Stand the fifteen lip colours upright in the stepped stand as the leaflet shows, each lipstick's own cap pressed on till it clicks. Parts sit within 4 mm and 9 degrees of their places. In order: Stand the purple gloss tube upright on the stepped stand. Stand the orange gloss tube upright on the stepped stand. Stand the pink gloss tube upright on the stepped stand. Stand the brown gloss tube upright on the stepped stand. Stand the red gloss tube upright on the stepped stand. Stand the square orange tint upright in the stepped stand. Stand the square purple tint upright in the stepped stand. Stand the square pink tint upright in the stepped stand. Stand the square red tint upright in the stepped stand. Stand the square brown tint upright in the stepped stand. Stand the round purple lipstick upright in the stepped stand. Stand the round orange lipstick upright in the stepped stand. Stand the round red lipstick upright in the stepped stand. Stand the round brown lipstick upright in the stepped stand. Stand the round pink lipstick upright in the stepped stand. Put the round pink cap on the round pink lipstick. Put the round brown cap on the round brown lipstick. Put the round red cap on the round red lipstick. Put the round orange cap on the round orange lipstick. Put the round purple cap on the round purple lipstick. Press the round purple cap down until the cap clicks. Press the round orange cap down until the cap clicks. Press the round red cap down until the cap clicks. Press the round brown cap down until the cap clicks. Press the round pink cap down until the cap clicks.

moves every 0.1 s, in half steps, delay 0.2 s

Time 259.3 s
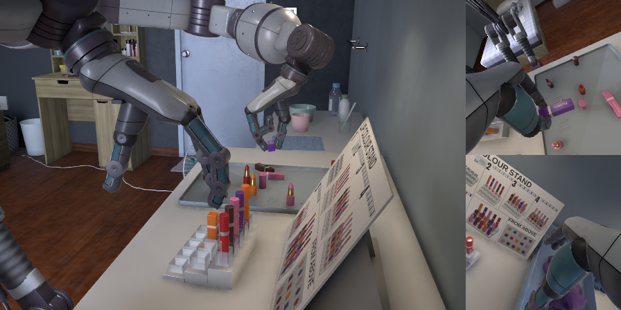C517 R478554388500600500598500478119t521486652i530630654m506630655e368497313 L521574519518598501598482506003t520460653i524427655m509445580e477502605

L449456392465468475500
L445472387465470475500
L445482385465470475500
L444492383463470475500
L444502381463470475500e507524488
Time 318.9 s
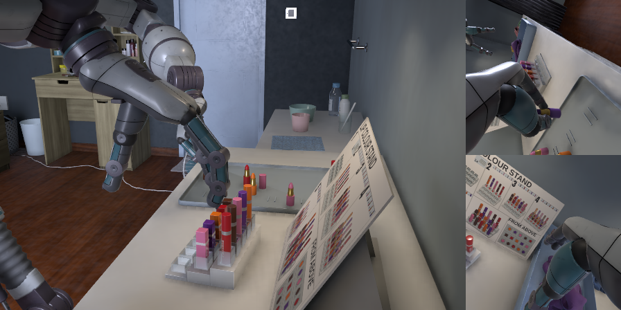C517 R478554388500600500598500478119t521486652i530630654m506630655e368496313 L486590518557580481526504596001t521459653i524428655m509446584e422502647

L479496379488502493500t501495499i501505498
L476498378488502493500t501494499i501506498m500499498
L478496377486500494500t500493498i501507498m500499497
L478496377486500496500t501492498i501508498
L478498377488502495500t501491498m500500497
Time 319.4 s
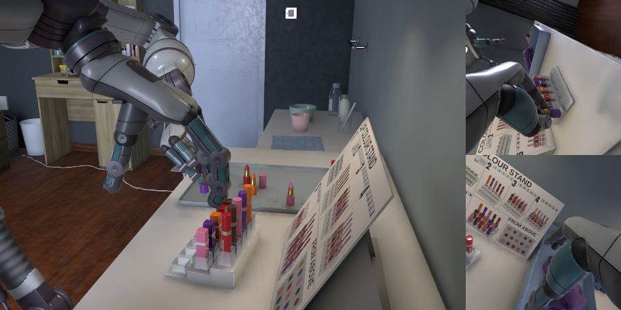C517 R478554387500600500598500478119t521486652i530630654m506630655e368496313 L481589486560575472528513595001t521459653i524428655m509445582e440523634

L478498377488502493500i501509497
L478500377485502492500e535610408
L479504379483502493500e523610403
L480512385483502493500e507608406
L484536413486502494500e485594427
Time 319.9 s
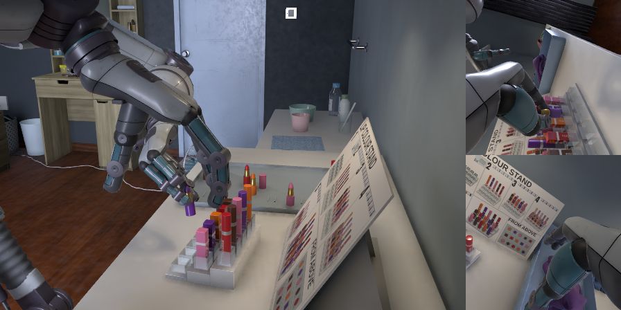C517 R478554387500600500598500478119t521486652i530630654m506630655e368497313 L476588454563568462530523592001t521458653i524429655m509445579e452551611

L488556445490500495500e468574455
L493560477e467548481
L496546495e475528495
L501528502499502498500t501493498i501507498e486512502
Lt501496499i501504499
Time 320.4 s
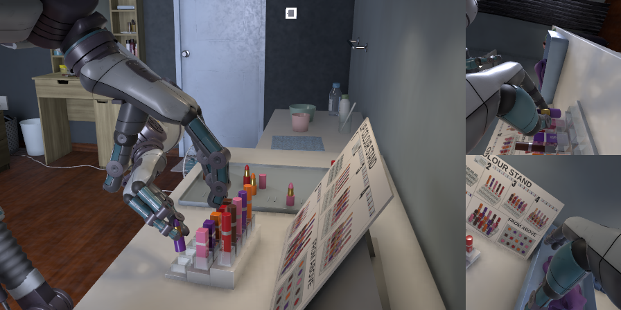C517 R478554387500600500598500478119t521486652i530630654m506630655e368496313 L474599440565563458531529591001t521458653i524429655m509445579e447567600

Lt501497499i501503499m500500502
Lm500500503
Lm500500504
L500504500i500504499
L500510500498500501500
